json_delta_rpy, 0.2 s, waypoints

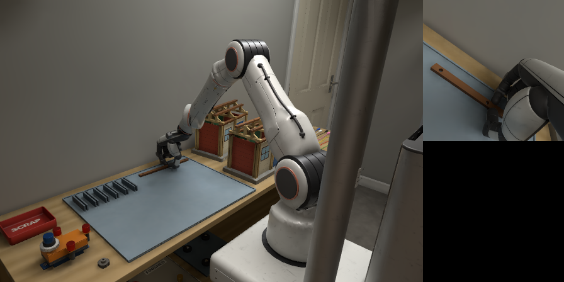R 761 -177 3, 0 0 -100, 100 -2 0, 0, tips 25 51 154, 26 81 156, 9 64 89, -14 60 80, -31 60 72. Base. Camera -208 623 616, 63 -69 -36, -73 -68 4

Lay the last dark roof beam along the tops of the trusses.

{"arm": {"position": {"x": 0.0, "y": 0.0, "z": 30.0}, "rotation": {"roll": 0.7, "pitch": -0.2, "yaw": 0.0}, "thumb": {"thumb_x": 1.7, "thumb_y": 12.8, "thumb_z": -6.6}, "index": {"index_x": 2.2, "index_y": -11.8, "index_z": -6.6}, "middle": {"middle_x": 0.0, "middle_y": 0.1, "middle_z": 0.0}, "ring": {"ring_x": 0.6, "ring_y": -1.4, "ring_z": 1.4}, "little": {"little_x": 0.8, "little_y": -0.7, "little_z": 0.7}}, "base": {"forward": -0.3, "left": -0.3, "turn_left": 0.0}}
